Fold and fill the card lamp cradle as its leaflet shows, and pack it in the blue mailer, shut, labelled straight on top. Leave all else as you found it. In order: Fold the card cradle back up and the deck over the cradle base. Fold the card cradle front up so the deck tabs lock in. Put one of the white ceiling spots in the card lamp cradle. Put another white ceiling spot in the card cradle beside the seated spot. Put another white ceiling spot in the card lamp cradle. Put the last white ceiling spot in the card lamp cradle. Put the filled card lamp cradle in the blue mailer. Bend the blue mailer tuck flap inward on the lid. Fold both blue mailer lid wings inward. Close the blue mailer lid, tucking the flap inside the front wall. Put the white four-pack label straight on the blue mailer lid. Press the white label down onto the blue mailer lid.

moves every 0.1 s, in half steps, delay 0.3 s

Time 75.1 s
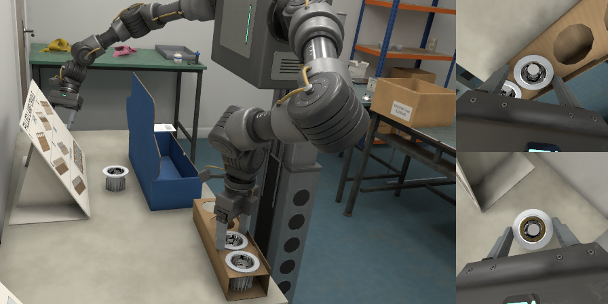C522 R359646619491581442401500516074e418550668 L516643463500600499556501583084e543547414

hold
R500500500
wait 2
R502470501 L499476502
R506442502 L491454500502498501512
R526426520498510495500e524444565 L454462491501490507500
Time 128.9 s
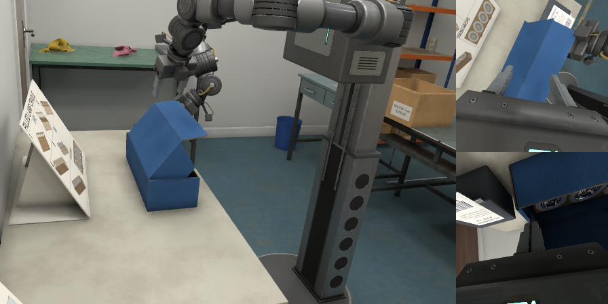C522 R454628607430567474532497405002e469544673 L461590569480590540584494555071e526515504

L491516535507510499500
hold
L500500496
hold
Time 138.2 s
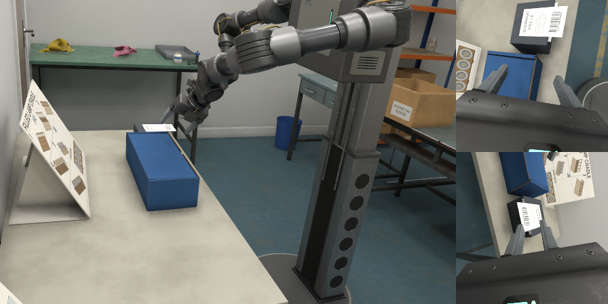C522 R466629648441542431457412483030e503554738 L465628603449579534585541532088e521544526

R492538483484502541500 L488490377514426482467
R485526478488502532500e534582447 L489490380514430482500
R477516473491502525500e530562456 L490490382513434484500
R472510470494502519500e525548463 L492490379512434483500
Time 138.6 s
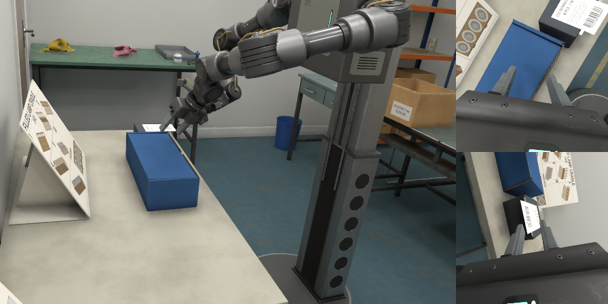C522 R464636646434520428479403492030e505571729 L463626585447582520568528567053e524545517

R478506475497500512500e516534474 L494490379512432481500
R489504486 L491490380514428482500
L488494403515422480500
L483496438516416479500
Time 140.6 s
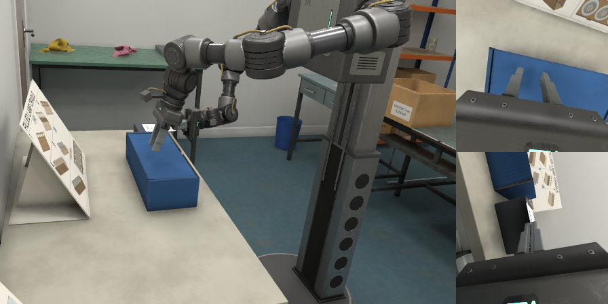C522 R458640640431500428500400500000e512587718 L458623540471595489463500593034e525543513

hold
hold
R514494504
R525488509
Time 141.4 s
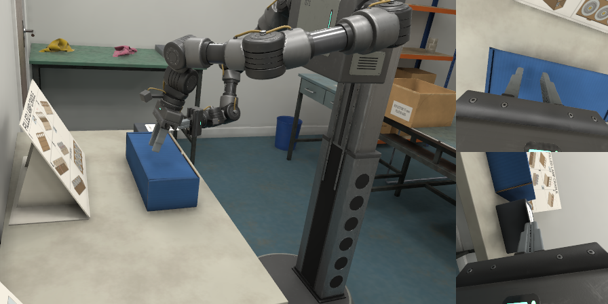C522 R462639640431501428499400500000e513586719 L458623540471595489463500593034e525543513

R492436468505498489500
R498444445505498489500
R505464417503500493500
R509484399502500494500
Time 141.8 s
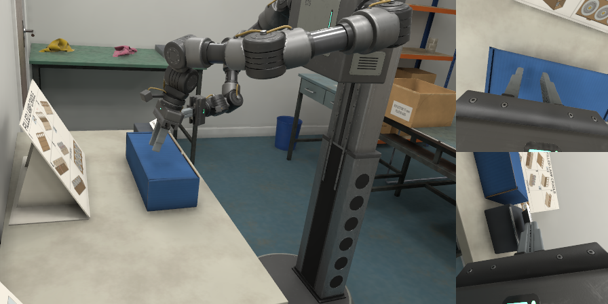C522 R462627640431506428494400497000e511577728 L458622540471595489463500593034e525543513

R510498391502500494500e478540431
R510498391e476540424
R511500394502500496500e482540420
R511500394502500496500e488540418
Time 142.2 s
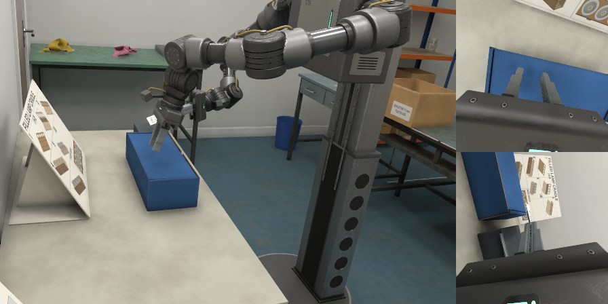C522 R463621623431512428488401495000e507577724 L458622540471595489463500593034e525543513

R511500394502500496500e489536415
R514502393501500494500
R512500392
R510500391502500496500
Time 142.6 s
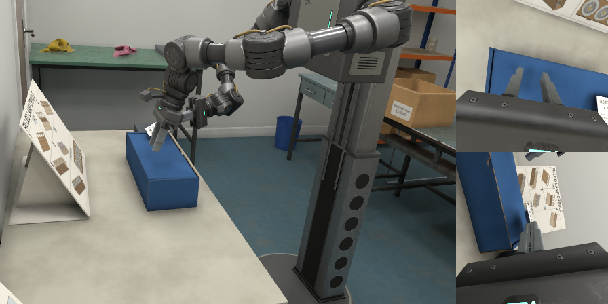C522 R465621601432515428486401494000e503585708 L458622540471595489463500593034e525543513

R513500390502498494500e497522403
R511498400e496514409
R508498436
R504500476501500498500
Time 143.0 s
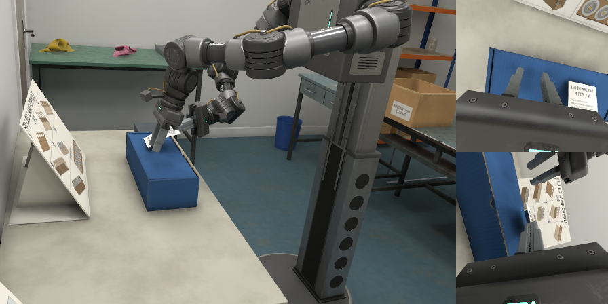C522 R468622579432517429483402493000e503592689 L458623540471595489463500593034e525543513

hold
hold
hold
hold
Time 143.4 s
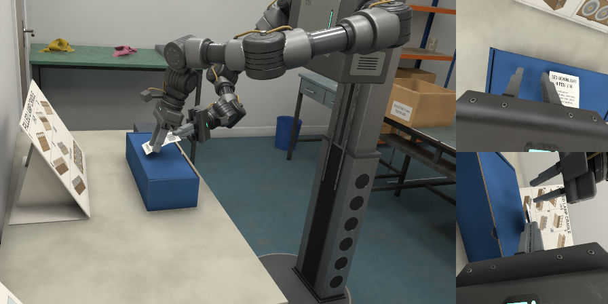C522 R469622568433519428481402492000e502594677 L458623540471595489463500593034e525543513

R492510492 L490504522
R488518488 L480508546
R490524493 L475512563500502500500
R497526501 L475514563
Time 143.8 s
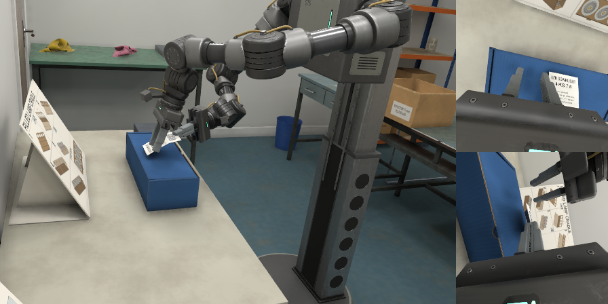C522 R469622568433519428481402492000e502594677 L458623540471595489463500593034e525543513

R506526502 L481520555
R508526501 L485526546499500502500
R510524502501500498500 L489534535
R510524502 L492536529
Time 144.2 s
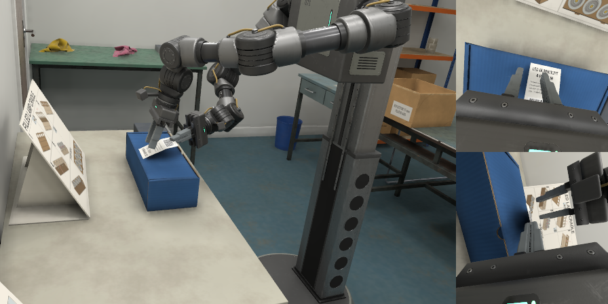C522 R467627567433519428481402492000e503595675 L453625552472595489464500593034e521544524

R506516502501500498500 L495534517
R502506501 L497526507
L500524500
R500498500500500500512 L501522498
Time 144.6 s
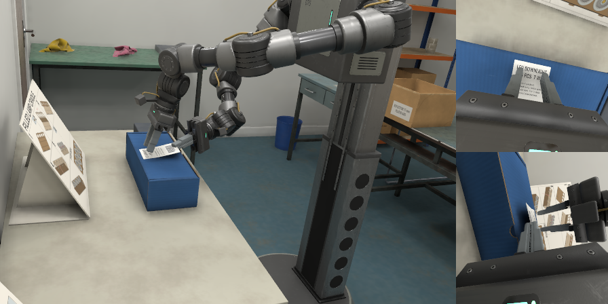C522 R469632567433520428480402492000e506597675 L450632559471595489464500593034e520547535

L501518498
hold
hold
hold
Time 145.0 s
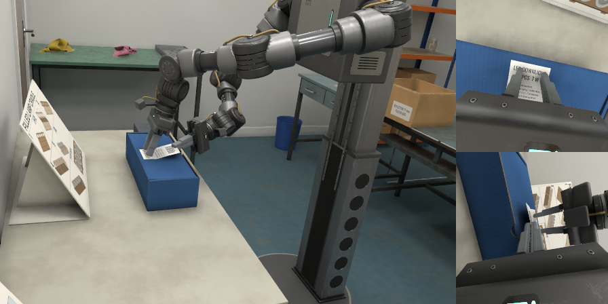C522 R469632567433520429480402492000e506597675 L450635559470595489464500593034e520549537

R498502499
R502502501
R529502513
R556498531e522512525 L501514498
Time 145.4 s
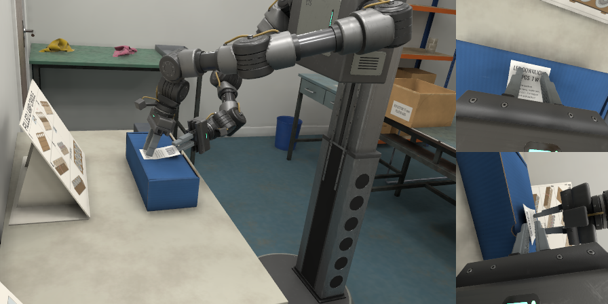C522 R470632567433520428480402492012e506597675 L450635559470595488464500593034e520549538

R556490557e517506547 L504500500
R535480576e505494568 L513486501
R515474591e498484584 L529484508
R509468595e496476590 L543490517
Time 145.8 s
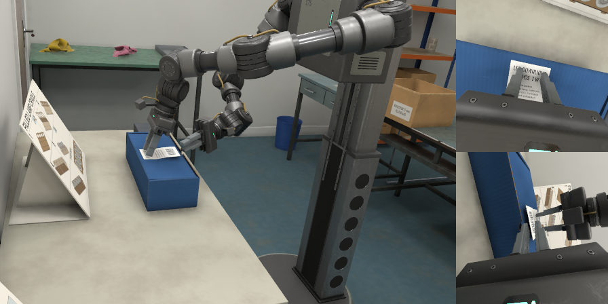C522 R477631572433520428479402492012e508599677 L450635559470595488464500593034e520549538

R506466596e496470590 L537506514
R504468596e498464589 L517516505
R502470595e501460588 L503520499
R500472590e503458582 L500518500
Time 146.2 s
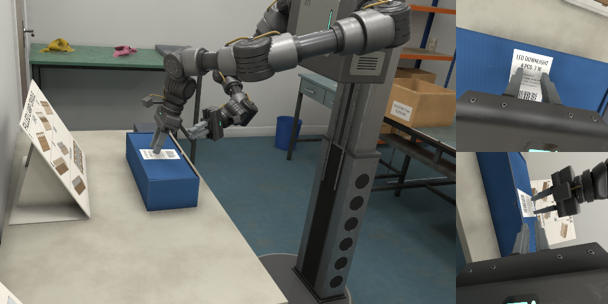C522 R481626590433521429479403491012e508596693 L456633562471595489464500593034e521550532

R501480557 L506498502
L513484506
R498500499 L530482511
L544492515
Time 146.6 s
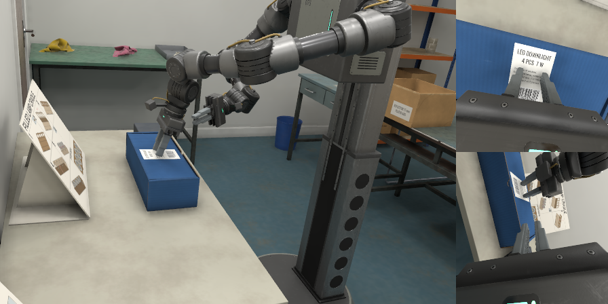C522 R481620608433521429479403491012e508588711 L458635562471595489464500593034e522551531

L537508514
L515516505
L501520503
L497520501
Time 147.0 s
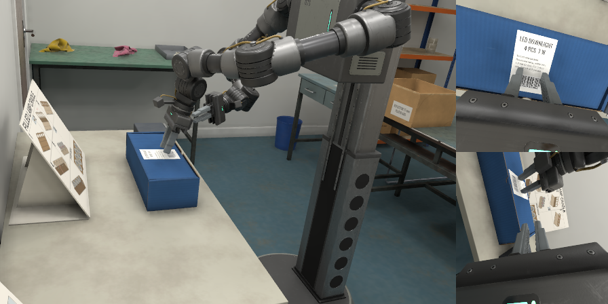C522 R481619609433520428479403492012e509586714 L464633564471595489464500593034e523552528

L500514500
hold
hold
hold
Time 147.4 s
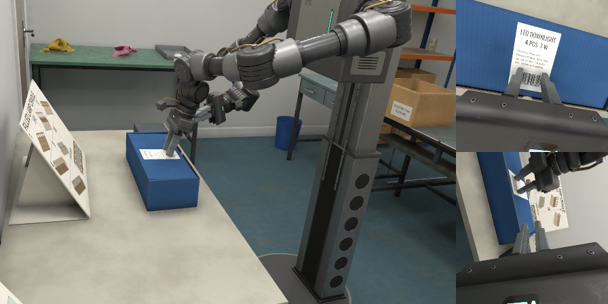C522 R481619609433520428480402492012e509586714 L465636565471595489464500593034e523553528

hold
hold
R496502500
hold
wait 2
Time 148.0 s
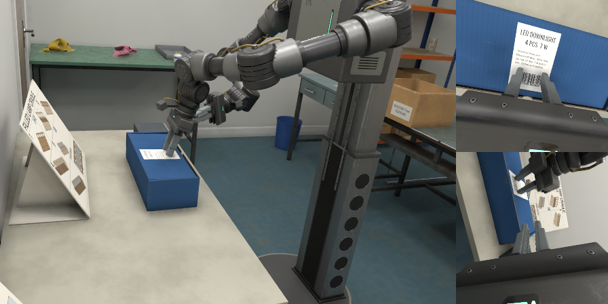C522 R481619609433520428480402492012e509587713 L465636565470595489464500593034e523553528

R498500499500500500540 L504476502
R498500499500500500540 L509436500501500498540e487452484
R498500499500500500540 L517406490500500500540e485420465
R502500501500500500540 L536406477500500500540e488404451
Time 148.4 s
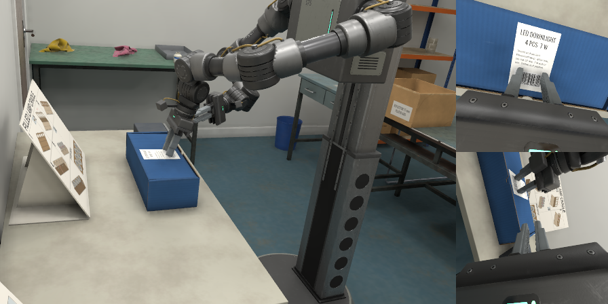C522 R481619609433520428480402492012e508586714 L465635565471595489464500593034e523553528

R503498499500500500540 L557422455500500500540e499398432
R503498499500500500538 L573438438500500500540e513400420
L581448428501500498540e524400421
Re500498500 L583448425499500497530e531394424
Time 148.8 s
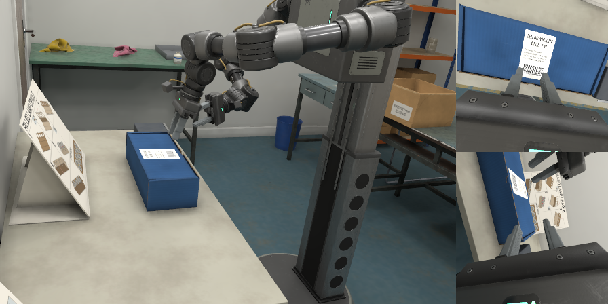C522 R481620609433520428479402492049e508586714 L470619562470595489464500593034e521541522

L585448426e536394433
L579452434e541418437
L553468458e530454456
L524488480e516482479
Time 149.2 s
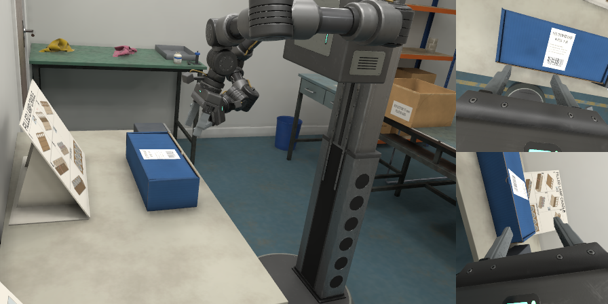C522 R481619609433520428479402492080e508586714 L485608548470595489464500593080e525521507

L504498495501500498500
R497502501
hold
hold
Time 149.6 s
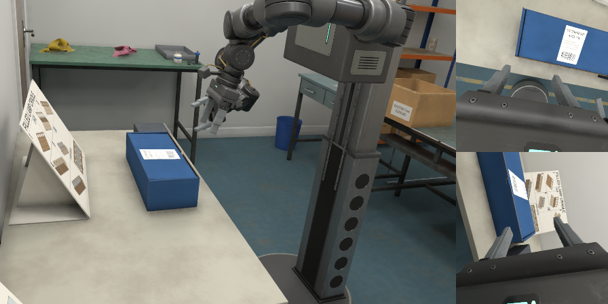C522 R481619609433520428480402492080e508586713 L495603541470595489464500593079e531510498

hold
hold
hold
hold
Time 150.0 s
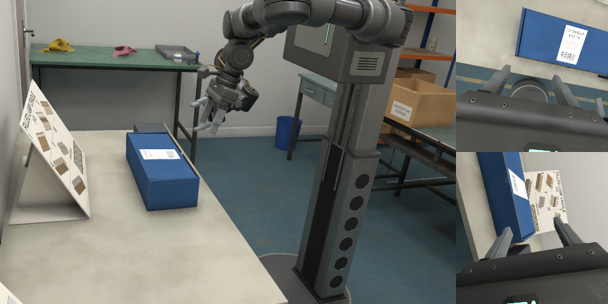C522 R481619609433520428480402492080e508587714 L494603541471595489464500593079e531510498

hold
L500500500
R504498500
hold
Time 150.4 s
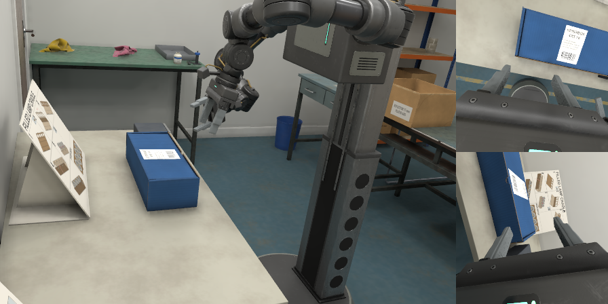C522 R481620609433520428479402492080e508587714 L494603541471595489464500593079e531510498

R502500501
hold
hold
R500500500
hold
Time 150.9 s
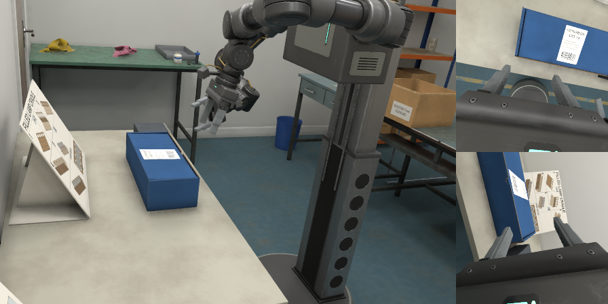C522 R481619609433520428480402492080e509587714 L494603541471595489464500593079e531510498

hold
hold
hold
hold
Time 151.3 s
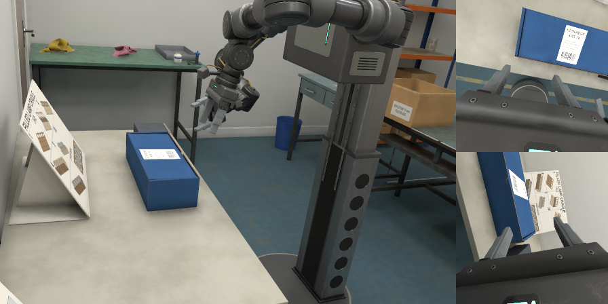C522 R481619609433520428479402492080e509587714 L494603541471595489464500593079e531510498

hold
hold
hold
hold
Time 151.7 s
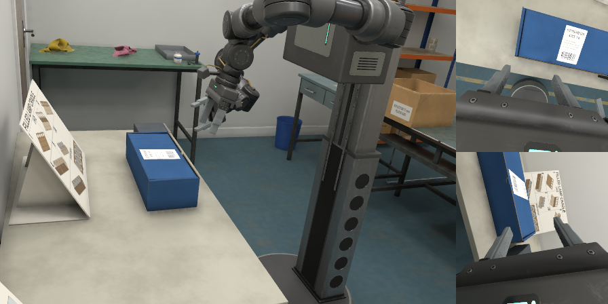C522 R481619609433520428479402492080e509587714 L494603541471595489464500593079e531510498

done
